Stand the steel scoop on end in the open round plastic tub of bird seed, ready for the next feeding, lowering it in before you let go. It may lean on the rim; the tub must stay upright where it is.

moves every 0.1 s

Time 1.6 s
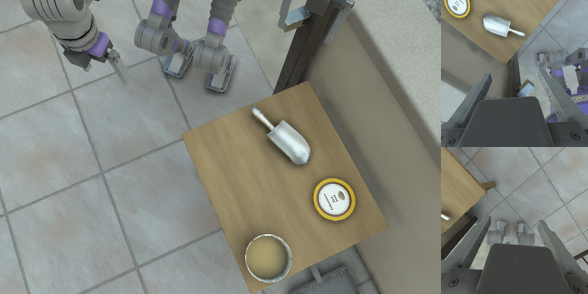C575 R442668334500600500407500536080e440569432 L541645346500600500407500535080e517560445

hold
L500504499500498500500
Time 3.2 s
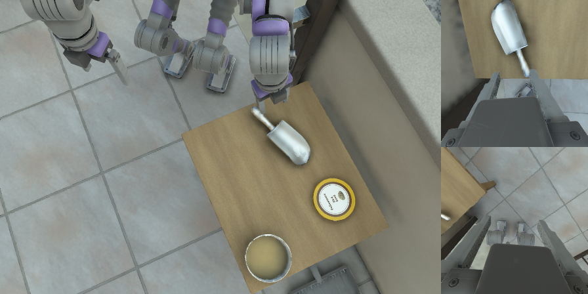C575 R442668334500600500407500536080e440569432 L535707332518598500413516454050e522570398

L499545494498482496500
L500542496498484497500
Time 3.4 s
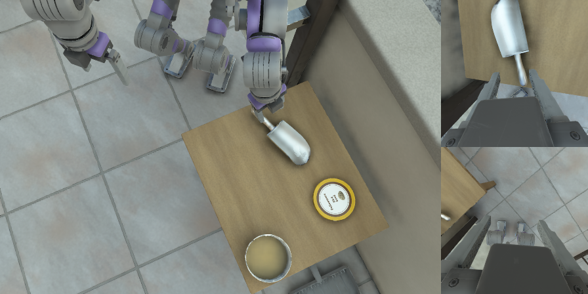C575 R442668334500600500407500536080e440569432 L534717330521598501420518442050e521577388

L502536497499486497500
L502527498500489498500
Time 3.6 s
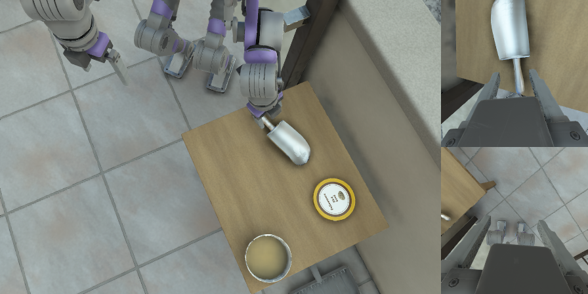C575 R442668334500600500407500536080e440569432 L535724330523597503427519434050e520583381

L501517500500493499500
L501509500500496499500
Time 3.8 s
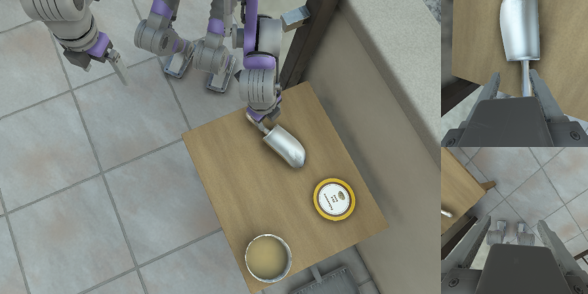C575 R442668334500600500407500536080e440569432 L535728330523597504430519431050e520586378

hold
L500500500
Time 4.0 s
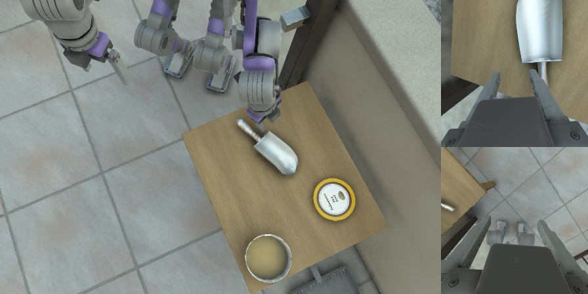C575 R442668334500600500407500536080e440569432 L535728330524597504431520430050e520587377

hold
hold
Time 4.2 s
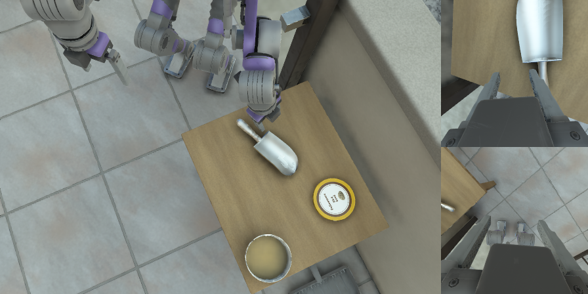C575 R442668335500600500407500536080e440569432 L535728330524597504431520431050e520587377

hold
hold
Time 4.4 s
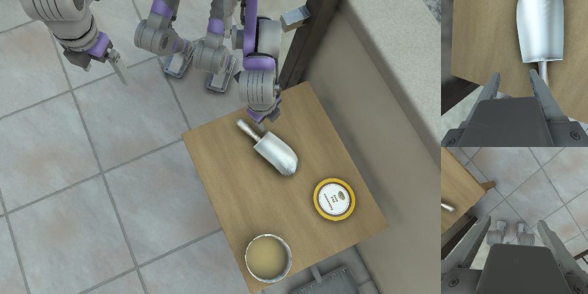C575 R442668334500600500407500536080e440569432 L535728330524597504431520431050e520587377

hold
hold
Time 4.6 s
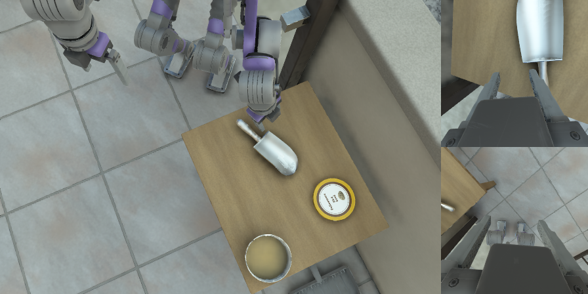C575 R442668334500600500407500536080e440569432 L535728330524597504431520431050e520587377

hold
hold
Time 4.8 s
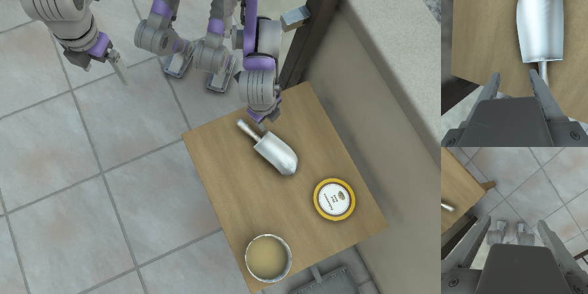C575 R442668334500600500407500536080e440569432 L535728330524597504431520431050e520587377

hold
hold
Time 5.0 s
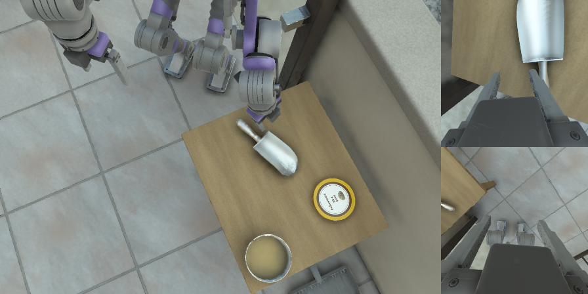C575 R442668334500600500407500536080e440569432 L535728330524597504431520431050e520587377

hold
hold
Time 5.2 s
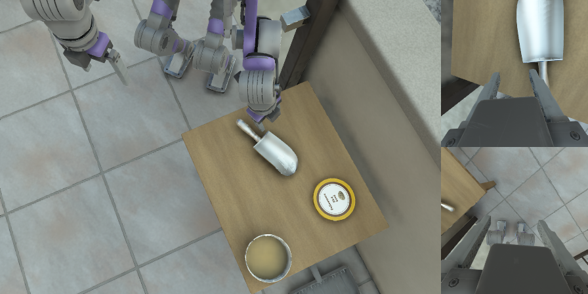C575 R442668334500600500407500536080e440569432 L535728330524597504431520431050e520587377

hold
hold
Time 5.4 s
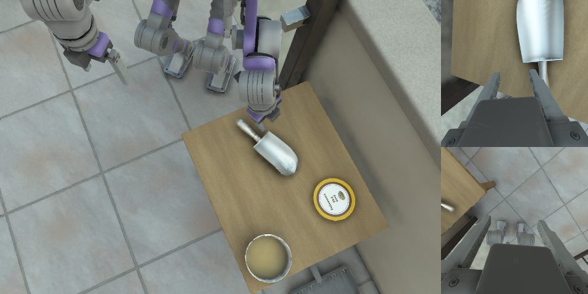C575 R442668334500600500407500536080e440569432 L535728330524597504431520431050e520587377

hold
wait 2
L496497497498500499500
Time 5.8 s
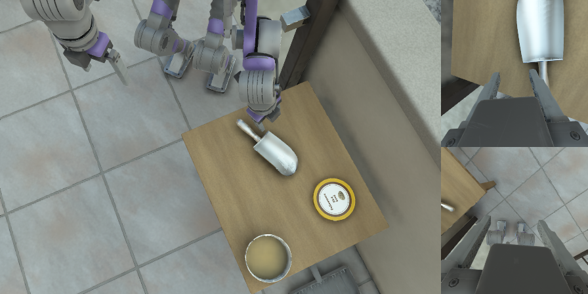C575 R442668334500600500407500536080e440569432 L535728330524597504431520431050e520587377

L490495494496500497500
L480494489495500494500
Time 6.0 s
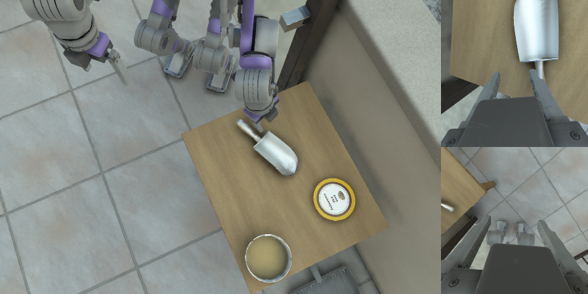C575 R442668334500600500407500536080e440569432 L533727329526597501431519430050e518586378

L475496484493500492500
L481510484491500491500
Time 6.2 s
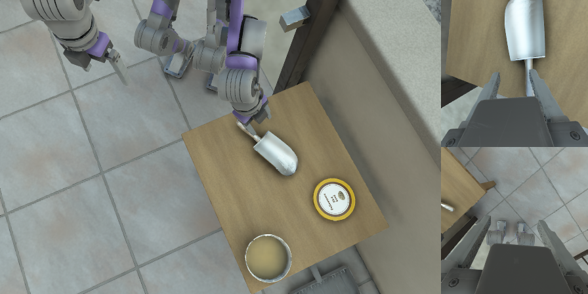C575 R442668335500600500407500536080e440569432 L528726325531595496432520429050e514587378

L492525488491500491500
L501530492494500494500
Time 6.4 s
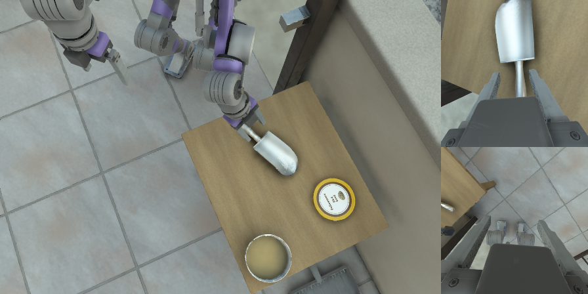C575 R442668335500600500407500536080e440569432 L526731323538592490434519428050e511592374

L505526496
L506518498
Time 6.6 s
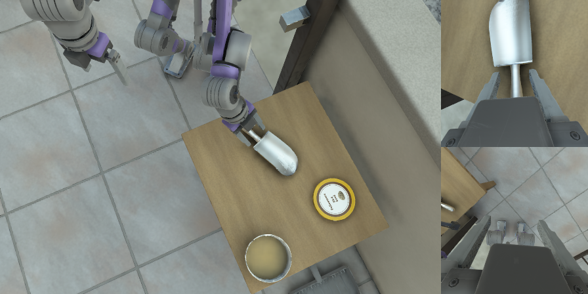C575 R442668334500600500407500536080e440569432 L527737321540591488434519427050e510598371

L504510499
L501504500
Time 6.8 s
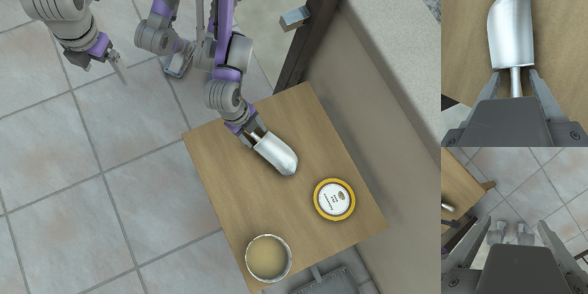C575 R442668334500600500407500536080e440569432 L528739321540591488434519427050e510600369

L500501500
L500500500500500500460
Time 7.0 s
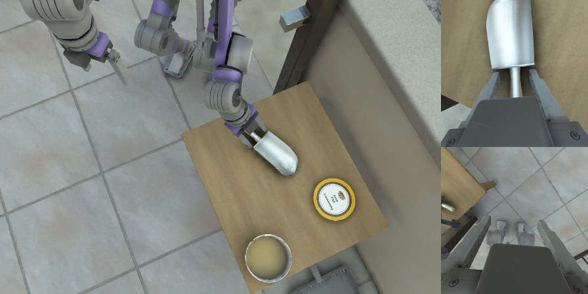C575 R442668335500600500407500536080e440569432 L528740321540591488434519427050e510600369

L500500500500500500460
L500500500500500500460
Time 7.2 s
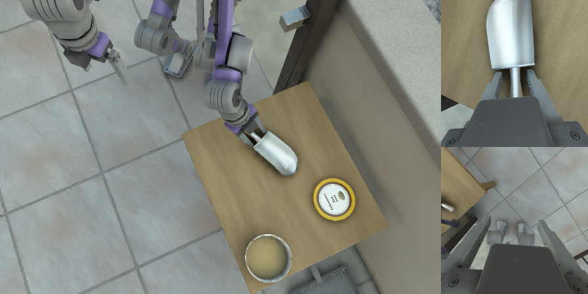C575 R442668334500600500407500536080e440569432 L528740321540591488434519427034e510600369

L500500500500500500466
hold
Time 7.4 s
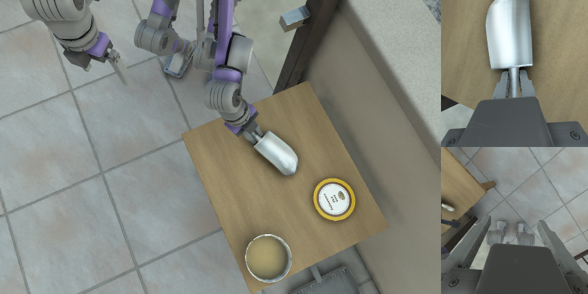C575 R442668334500600500407500536080e440569432 L528740321540591488434519427016e510600369

hold
hold
hold
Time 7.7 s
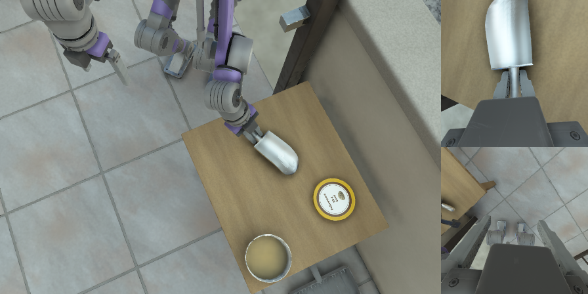C575 R442668334500600500407500536080e440569432 L528740321539591488434519427016e510600369

L500495500501501499500
L500490500503503498500
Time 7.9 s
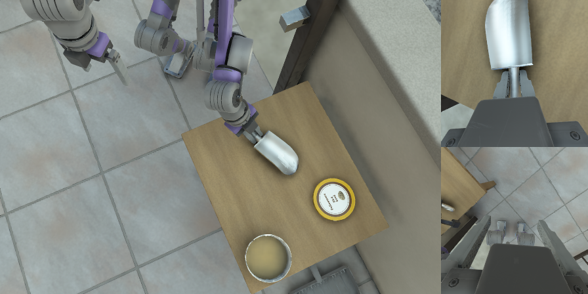C575 R442668334500600500407500536080e440569432 L528739321540591488434520428016e510600369

L500485500504505497500
L501481500506507496500
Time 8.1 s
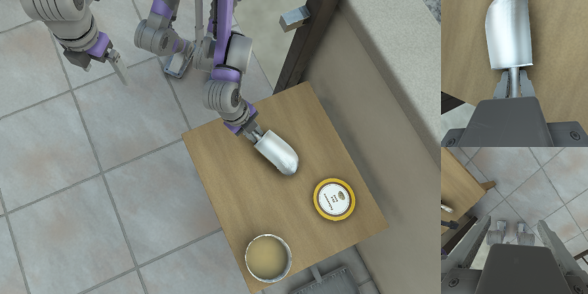C575 R442668334500600500407500536080e440569432 L528736321541591490432523431016e510597371

L501476499508509495500
L501473497510510494500
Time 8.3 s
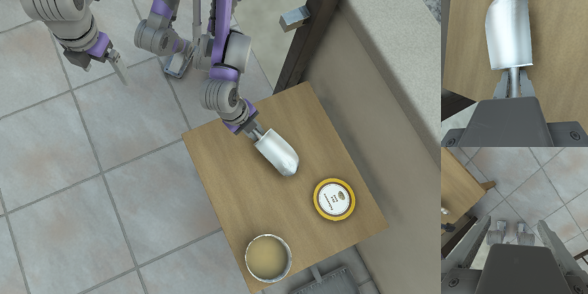C575 R442668334500600500407500536080e440569432 L528731321544590492428530437016e510594373

L502472495511511493500
L502472493511512492500
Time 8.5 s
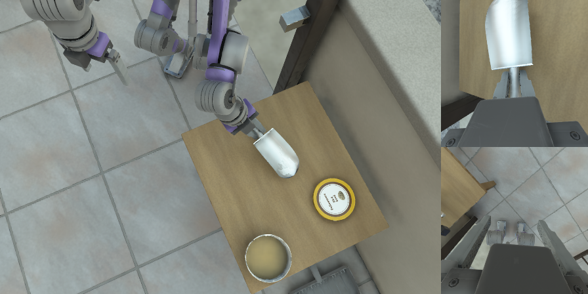C575 R442668335500600500407500536080e440569432 L528724320548588496425539446016e510591375

L501473492511513492500
L501474491511513493500
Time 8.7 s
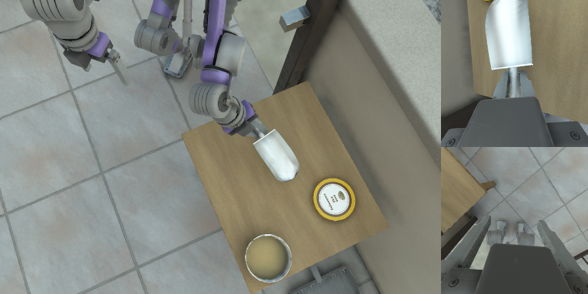C575 R442668334500600500407500536080e440569432 L528718318553585499423547458016e510589377

L502474490511512493500
L502475489511512492500
